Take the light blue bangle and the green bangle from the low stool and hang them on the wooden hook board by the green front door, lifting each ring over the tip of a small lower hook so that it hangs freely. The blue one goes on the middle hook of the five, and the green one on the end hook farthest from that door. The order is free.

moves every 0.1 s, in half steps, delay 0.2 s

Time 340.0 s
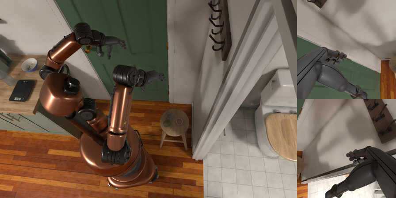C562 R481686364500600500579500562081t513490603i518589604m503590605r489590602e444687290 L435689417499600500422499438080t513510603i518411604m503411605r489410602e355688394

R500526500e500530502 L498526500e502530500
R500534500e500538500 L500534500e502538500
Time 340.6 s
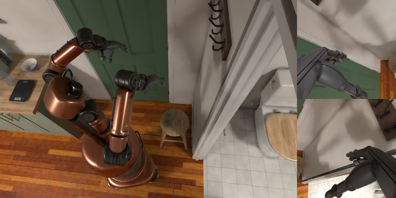C562 R481696364500600500579500562081t513490603i518589604m503590605r489590602e444697290 L435699417499600500422499438080t513510603i518411604m503411605r489410602e354698393

R500540500e500540500 L500540500e500540500
R502540500e500540500 L500540500e500540500
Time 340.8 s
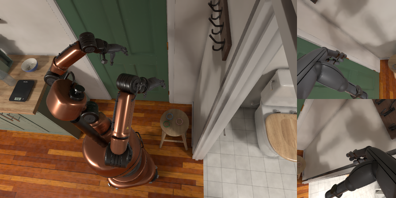C562 R481701364500600500579500562081t513490603i518589604m503590605r489590602e443702289 L435704417499600500422499438080t513510603i518411604m503411605r489410602e353703393

R500540498e500540500 L500538500e502540500
R498540498e500542500 L500540500e500540500
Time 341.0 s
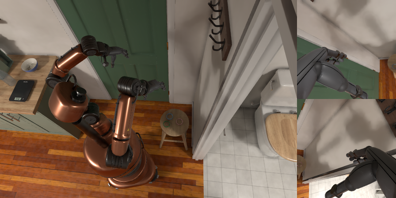C562 R481705364500600500579500562081t513490603i518589604m503590605r489590602e443706289 L435709417499600500422499438080t513510603i518411604m503411605r489410602e353707393

R498538500e500540502 L500540500e502540500
R500540500e500540500 L500540500e500540500
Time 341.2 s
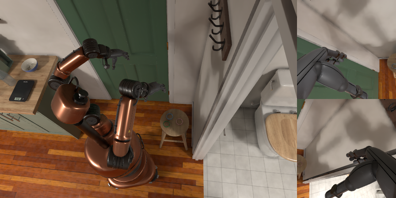C562 R481710364500600500579500562081t513490603i518589604m503590605r489590602e443711289 L435713417499600499422499438080t513510603i518411604m503411605r489410602e353712393

R502540500e500540500 L500538500e500540500
R500538500e500540502 L500538500e500540500
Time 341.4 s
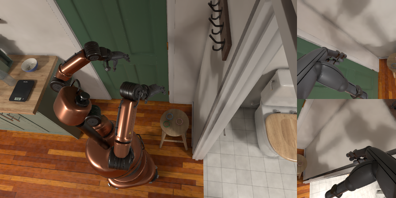C562 R481714364500600500579500562081t513490603i518589604m503590605r489590602e443715289 L435717417499600499422499438080t513510603i518411604m503411605r489410602e353716393

R500540500e500540500 L500540500e500540500
R498538500e500540500 L500538500e500540500
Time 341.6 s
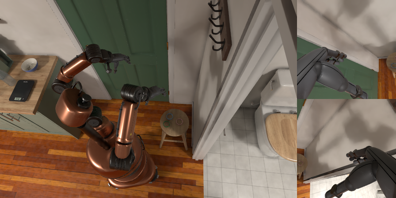C562 R481719364500600500579500562081t513490603i518589604m503590605r489590602e443720289 L435722417499600500422499438080t513510603i518411604m503411605r489410602e353720393

R500538500e500540500 L498540498e500540500
R500540500e500542500 L498542498e500542500
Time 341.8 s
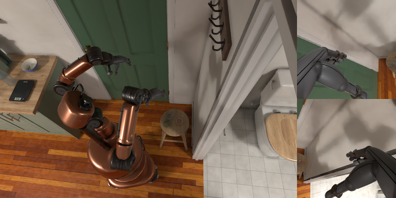C562 R481723364500600500579500562081t513490603i518589604m503590605r489590602e443724289 L435726418499600500422499438080t513510603i518411604m503411605r489410602e354725393

R500540500e500542500 L500540500e500542500
R500540500e500542500 L500538500e502540500
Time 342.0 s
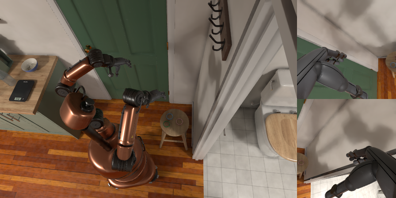C562 R481727364500600500579500562081t513490603i518589604m503590605r489590602e443728289 L435731417499600499422499438080t513510603i518411604m503411605r489410602e353729393

R500540500e500540500 L500540500e502540500
R500540500e500542500 L500540500e500540500
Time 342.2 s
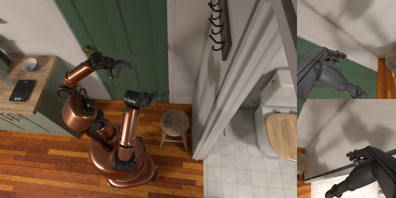C562 R481732364500600500579500562081t513490603i518589604m503590605r489590602e443733289 L435735417499600500422499438080t513510603i518411604m503411605r489410602e353734393

R500542500e500542498 L500542500e500542500
R500540500e500542500 L500540500e500542500
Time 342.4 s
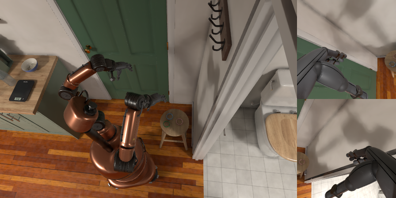C562 R481736364500600500579500562081t513490603i518589604m503590605r489590602e443737289 L435740417499600499422499438080t513510603i518411604m503411605r489410602e353738393

R498536500e502542502 L500536500e502542500
R498530500e503540507 L500530500e508540501
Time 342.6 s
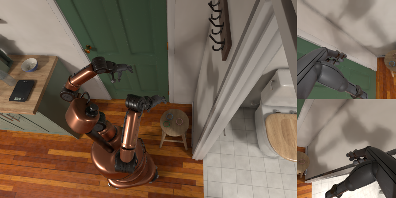C562 R481741364500600500579500562081t513490603i518589604m503590605r489590602e443742289 L435744417499600499422499438080t513510603i518411604m503411605r489410602e353743393

R500522500e503532507 L500522500e508532503
R502512500e501516504 L500512500e504518501
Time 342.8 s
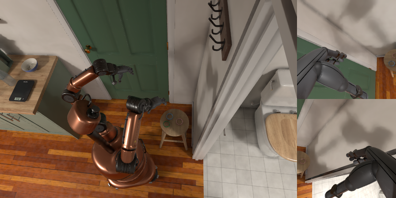C562 R481745364500600500579500562081t513490603i518589604m503590605r489590602e444746290 L435748417499600500422499438080t513510603i518411604m503411605r489410602e354747394

R500504500
hold
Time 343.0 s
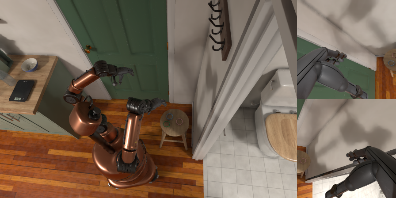C562 R481747364500600500579500562081t513490603i518589604m503590605r489590602e444748291 L435750417499600499422499438080t513510603i518411604m503411605r489410602e355749394

hold
hold
